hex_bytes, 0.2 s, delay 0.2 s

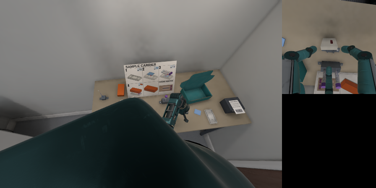R 269 823 320, -3 99 14, -95 -7 30, 77, tips 0 -47 152, 41 24 153, -41 24 152. Base. Head 64 60. Camera 1690, 0 87 50, 100 0 0

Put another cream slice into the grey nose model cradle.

8037FF84B8008008009EB8007D480182781B8017D981B802800800800800800
